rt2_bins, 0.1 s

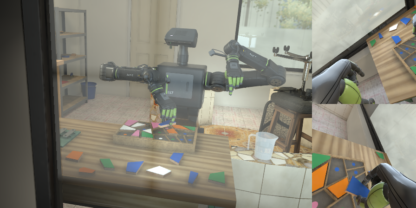R 490 22 106, 0 -1 -100, 50 87 -1, 16, tips 15 25 124, 15 67 125, 6 45 63, -10 43 56, -22 42 51. L 324 284 244, 0 1 -100, -98 -21 0, 39, tips 15 -10 124, 14 -84 125, 6 -44 74, -10 -40 66, -22 -39 59. Base. Camera 1759 273 559, -93 -23 -28, -25 97 5

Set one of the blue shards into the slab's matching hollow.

0 131 147 125 127 128 160 255 128 128 128 128 128 128 128 128 128 128 128 128 128 128 128 128 128 128 128 128 128 151 128 128 128 128 128 128 128 128 128 128 128 128 128 128 128 128 128 128
